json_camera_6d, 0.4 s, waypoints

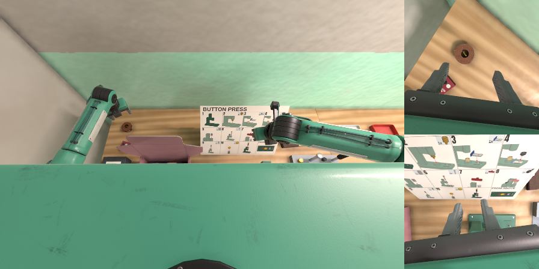R 243 0 716, -5 7 100, 99 -15 6, 32. L -430 -105 890, -13 25 96, 89 -40 23, 77. Base. Camera 1696, 0 -43 -90
{"right": {"position": [0.243, 0.000, 0.716], "rotation": [-0.157, -0.986, 0.065, 0.986, -0.153, 0.062], "gripper": 0.032}, "left": {"position": [-0.430, -0.105, 0.890], "rotation": [-0.438, -0.883, 0.167, 0.889, -0.397, 0.228], "gripper": 0.077}, "base": [0.000, 0.000, 0.000]}

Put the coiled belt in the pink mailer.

{"right": {"position": [0.243, 0.000, 0.716], "rotation": [-0.157, -0.986, 0.064, 0.986, -0.153, 0.062], "gripper": 0.032}, "left": {"position": [-0.452, -0.085, 0.954], "rotation": [-0.336, -0.941, 0.039, 0.933, -0.327, 0.150], "gripper": 0.089}, "base": [0.000, 0.000, 0.000]}
